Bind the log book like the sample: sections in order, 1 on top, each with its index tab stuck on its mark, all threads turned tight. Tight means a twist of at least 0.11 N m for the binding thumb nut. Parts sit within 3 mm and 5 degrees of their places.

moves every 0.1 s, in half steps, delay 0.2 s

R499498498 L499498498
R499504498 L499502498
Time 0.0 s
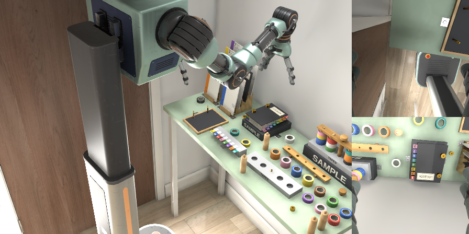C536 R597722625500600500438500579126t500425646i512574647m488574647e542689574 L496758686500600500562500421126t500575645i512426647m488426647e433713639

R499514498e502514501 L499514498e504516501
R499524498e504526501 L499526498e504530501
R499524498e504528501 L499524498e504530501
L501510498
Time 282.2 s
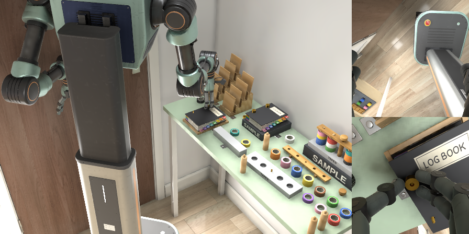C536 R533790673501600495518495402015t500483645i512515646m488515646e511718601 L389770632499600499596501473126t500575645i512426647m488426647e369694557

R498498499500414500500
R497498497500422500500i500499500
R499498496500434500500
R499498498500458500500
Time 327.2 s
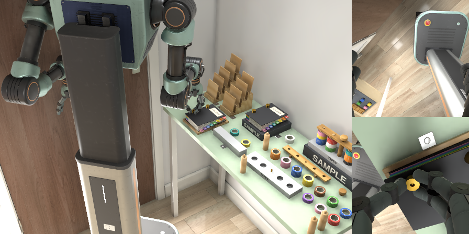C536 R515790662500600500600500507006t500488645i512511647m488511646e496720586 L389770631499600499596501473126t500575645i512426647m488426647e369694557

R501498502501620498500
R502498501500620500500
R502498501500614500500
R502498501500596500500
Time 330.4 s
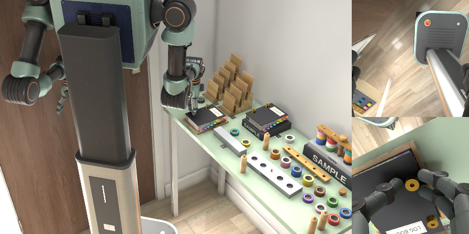C536 R516789662500600500484500599018t500482646i512517647m488518647e496720586 L389770631499600499596501473126t500575645i512426647m488426647e369694557

R502498501500386500500
R501498502500386500500
R499500502499386502500
R499498502499386502500
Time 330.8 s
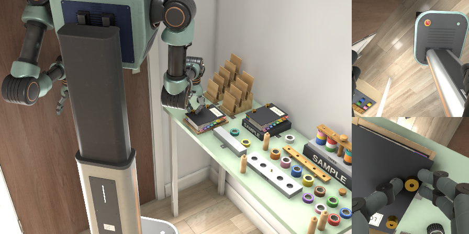C536 R516789662500600499411500545018t500482646i512517647m488518646e497720586 L389770631499600499596501473126t500575645i512426647m488426647e369694557

R500498500502388501500
R499498502502386501500
R498500499500388500500
R498500499500404500500
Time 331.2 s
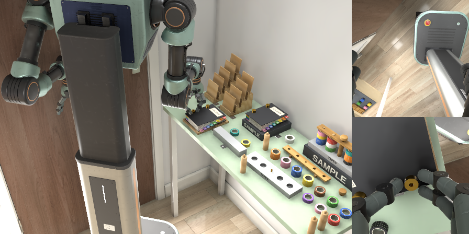C536 R516789663500600500406500465018t500482646i512517647m488518646e497720587 L389770631499600499596501473126t500575645i512426647m488426647e369694557

R498498499500426500500
R500498500500458500500
hold
R500500500500498500500
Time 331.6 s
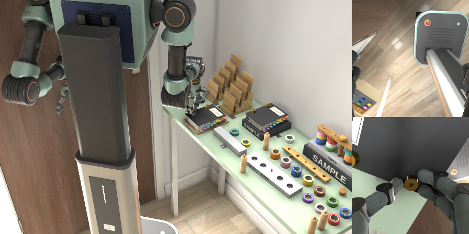C536 R516789663500600500451500413018t500482646i512517647m488518646e497720587 L389770631499600499596501473126t500575645i512426647m488426647e369694557

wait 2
Rt500504500i500495500m500496500
R500500500500502500500t500505500
Rt500505500i500495500m500496500
R499500498500504500500t500505500i500495500m500495500
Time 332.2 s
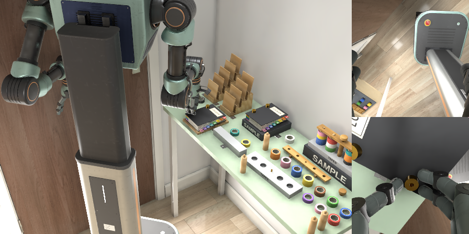C536 R516790663500600499457499410018t500482646i512517647m488517646e497720587 L389770631499600499596501473126t500575645i512426647m488426647e369694557

R499500498500512500500t500500499i500499499
R501500498500522500500t500504499i500497499m500499500
R501500498500546500500t500509496i500494497m500497498
R501500498500572500500t500514494i500490496m500494497
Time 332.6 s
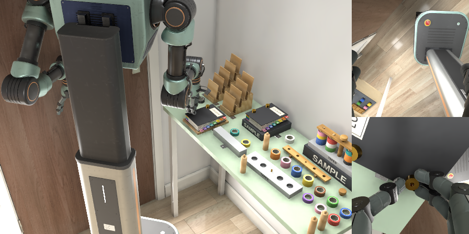C536 R516789663500600500453500412010t500486646i512513647m488512647e496720587 L389770631499600499596501473126t500575645i512426647m488426647e369694557

R501500496500596500500i500490496m500493496
R499498496500610500500t500513494m500493497
R499498496500616500500t500512495
R499498496500618500500m500494498
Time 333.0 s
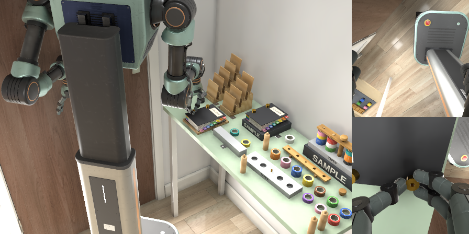C536 R516790663500600500418500443006t500488645i512512646m488511645e497720587 L389770632499600499596501473126t500575645i512426647m488426647e369694557

R497498495500620500500
R497498495500622500500
R497498497500620500500
R497498497500618500500
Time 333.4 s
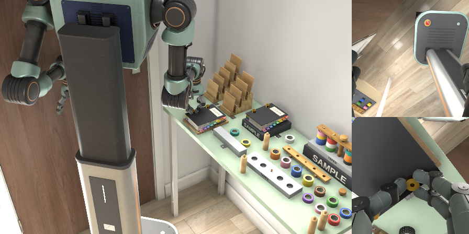C536 R517790662500600500403500525006t500488645i512511646m488511645e497720586 L389770631499600499596501473126t500575645i512426647m488426647e369694557

R495498496500616500500
R494498498500618500500
R496498499500620500500
R496498499500622500500
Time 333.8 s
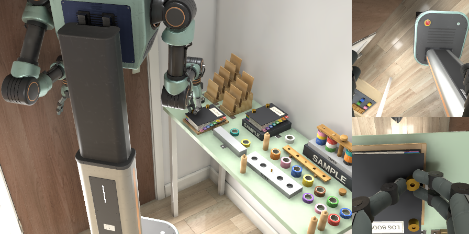C536 R516790662500600500456500590006t500488645i512511646m488511645e497720586 L389770631499600499596501473126t500575645i512426647m488426647e369694557

R496498501500620500500
R496498501500620500500
R498498501500618500500
R498498501500620500500
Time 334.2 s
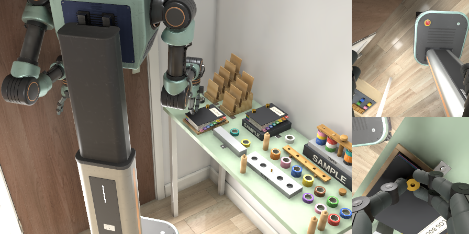C536 R516790662500600500541500591006t500488645i512511646m488511646e496720586 L389770631499600499596501473126t500575645i512426647m488426647e369694557

R498498501500620500500
R499498502499620498500
R499498502498620499500
R499500502500618500500
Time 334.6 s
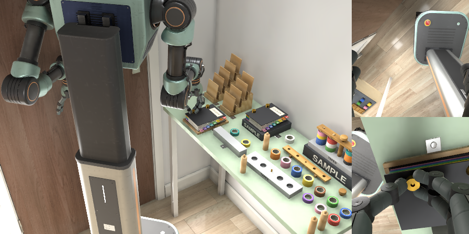C536 R515790662499600500596501528006t500488645i512512646m488511646e496720586 L389770631499600499596501473126t500575645i512426647m488426647e369694557

R502500501501618498500
R502498501501620498500
R502500501500618500500
R502500501500614500500
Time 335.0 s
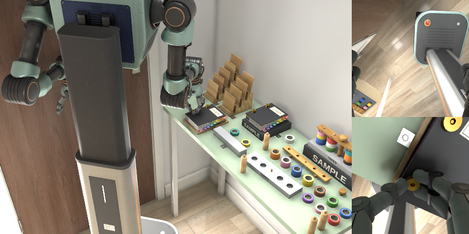C536 R515790663500600500583500445006t500488645i512512646m488511646e496720587 L389770631499600499596501473126t500575645i512426647m488426647e369694557

R501498498500598500500
R501498498500578500500
R501500498500544500500
hold
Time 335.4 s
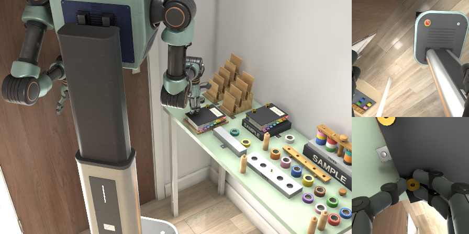C536 R516790663500600500518500402006t500488645i512512646m488511646e496720587 L389770631499600499596501473126t500575645i512426647m488426647e369694557

hold
hold
R499498498498496499500t500506498i500495499m500496499
R499496498500492500500t500500501i500499500m500499500
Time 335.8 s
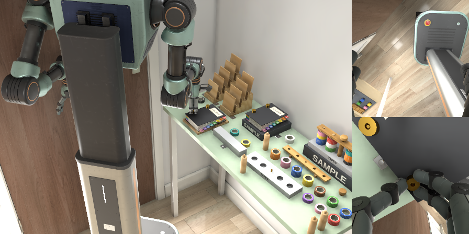C536 R516790663500600500499500400006t500488645i512512646m488511646e496720587 L389770631499600499596501473126t500575645i512426647m488426647e369694557

R499496498500480500500t500499500i500502500m500502500
R499498498500462500500t500497500i500503500m500503500
R499498498499430502500t500497499i500504499m500505500
R498498499499402502500m500504500
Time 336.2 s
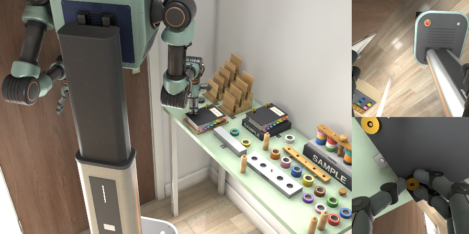C536 R516789663500600500506500400008t500487646i512513647m488511646e496720587 L389770632499600499596501473126t500575645i512426647m488426647e369694557

R498498499500390500500t500498499m500502500
R498498499502384501500i500501500
R499498498502388501500t500498500m500501500
R501500496500386500500i500501501
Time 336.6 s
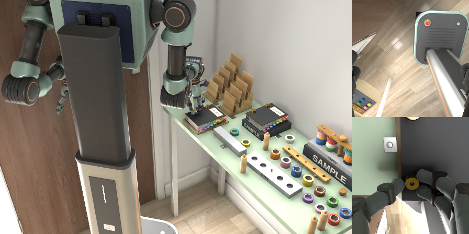C536 R515789663500600499565500424015t500484645i512516646m488516646e496720587 L389770631499600499596501473126t500575645i512426647m488426647e369694557

R501500496500384500500
R501500498500384500500m500501501
R501498498500386500500
R499498496499386502500
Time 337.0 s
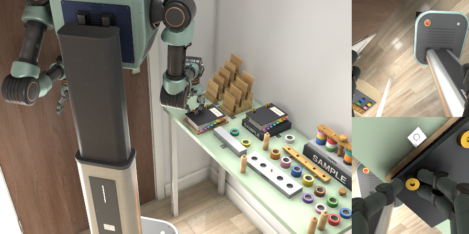C536 R515789662500600500600500496018t500482645i512517647m488516646e496720586 L389770631499600499596501473126t500575645i512426647m488426647e369694557

R501498496499384502500
R501500498500386500500
R502500499500384500500
R502500499500386500500
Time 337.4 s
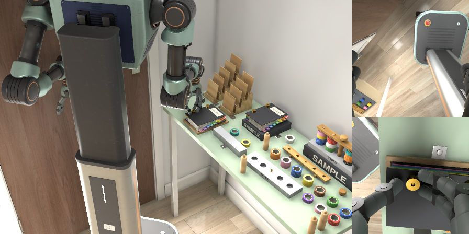C536 R515789662500600499570501571018t500482645i512518647m488517647e496720586 L389770631499600499596501473126t500575645i512426647m488426647e369694557

R502498499499384502500
R502498499499384502500
R502498501502388501500
R502500501502386501500
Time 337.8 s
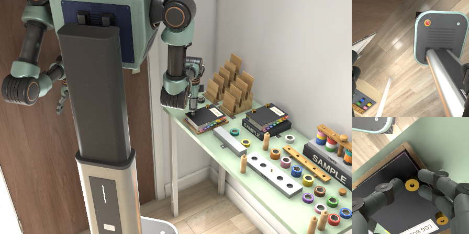C536 R516789662500600499493501600018t500482645i512518647m488517647e496720586 L389770631499600499596501473126t500575645i512426647m488426647e369694557

R502500501500386500500
R502498501500386500500
R502498501500386500500
R500498500500386500500
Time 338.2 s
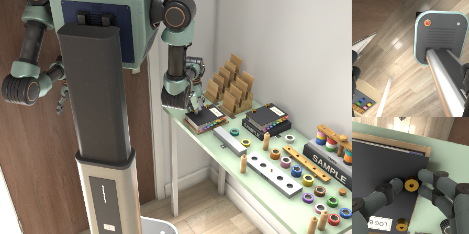C536 R516789662500600500422500563018t500482645i512518647m488517647e497720586 L389770631499600499596501473126t500575645i512426647m488426647e369694557

R499500502500388500500
R499500502500388500500
R499498502500386500500
R498498501500386500500
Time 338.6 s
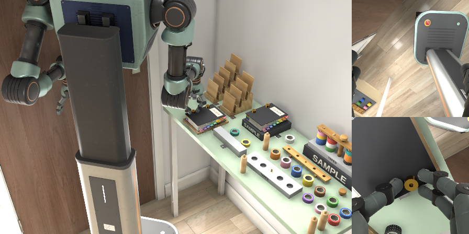C536 R516789662500600500401500485018t500482645i512518647m488517647e497720586 L389770631499600499596501473126t500575645i512426647m488426647e369694557

R498498501499404502500
R498498499499424502500
R500498500502456501500
hold
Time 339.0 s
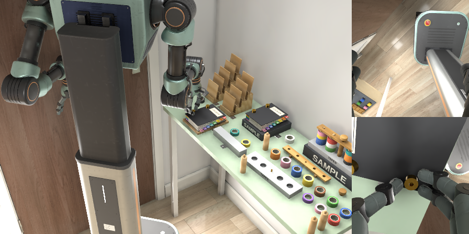C536 R516789663500600499441499420018t500482645i512518647m488517647e497720587 L389770631499600499596501473126t500575645i512426647m488426647e369694557

hold
hold
R501502498t500504501i500494500m500494500
R501502498500502500500
Ri500494500
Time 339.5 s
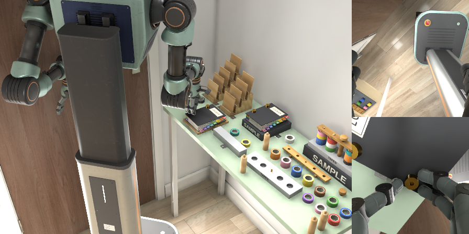C536 R516789663500600500457500410018t500482645i512518647m488517647e497720587 L389770631499600499596501473126t500575645i512426647m488426647e369694557

R500502500500504500500t500501500i500498500m500498500
R500502500498512499500t500505497i500496498m500497498
R501502498498524499500t500510496i500493497m500493497
R501502498500546500500t500513494i500490496m500491496
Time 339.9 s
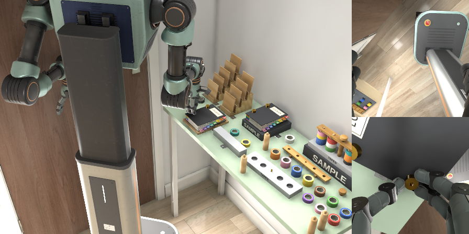C536 R516789663500600500456500410011t500485646i512513647m488512647e497720587 L389770631499600499596501473126t500575645i512426647m488426647e369694557

R501500498500570500500
R501500496500596500500t500512495i500490496
R501500496500610500500
R499498496500616500500t500510496i500492497m500494498
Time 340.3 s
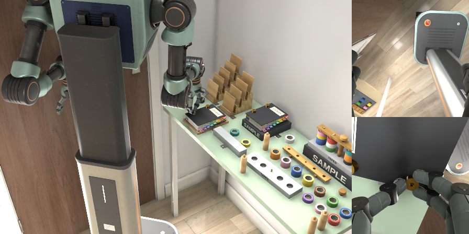C536 R516790663500600499429500429006t500487645i512511646m488510646e497720587 L389770632499600499596501473126t500575645i512426647m488426647e369694557

R499498496500618500500t500511496m500493498
R499500496500620500500
R499500496500620500500m500493497
R497500495500618500500t500511495
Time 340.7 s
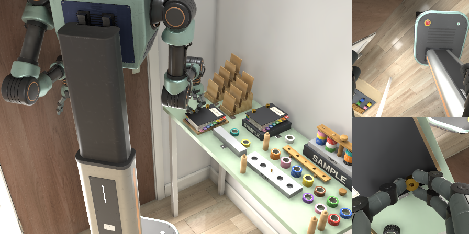C536 R516790663500600500400500504006t500487645i512511646m488510646e497720586 L389770632499600499596501473126t500575645i512426647m488426647e369694557

R497500497498620499500
R497500497498618499500
R497500497500620500500
R496500499500618500500
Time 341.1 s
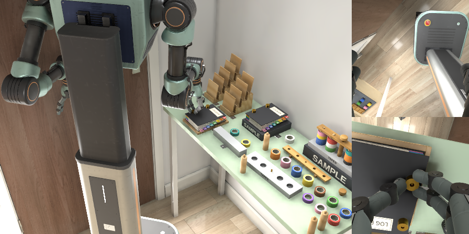C536 R516790662500600500430500571006t500487645i512511646m488510646e497720586 L389770631499600499596501473126t500575645i512426647m488426647e369694557

R496500499500620500500
R496498499500618500500
R496498501501618498500
R496500501500618500500
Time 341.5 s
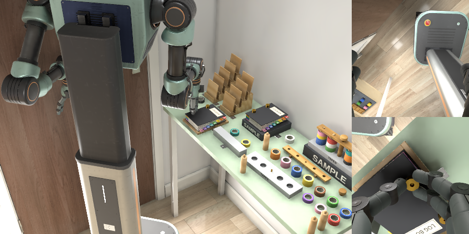C536 R516790662500600500521501598006t500487645i512511646m488510646e497720586 L389770631499600499596501473126t500575645i512426647m488426647e369694557

R498500501500618500500
R498498501500618500500
R498498501498620499500
R499500502500620500500
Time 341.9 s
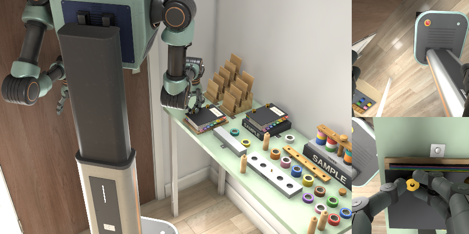C536 R515790662500600500588500548006t500488645i512511646m488510646e496720586 L389770631499600499596501473126t500575645i512426647m488426647e369694557

R499500502500620500500
R499498502500618500500
R500500500500618500500
R500500500500620500500
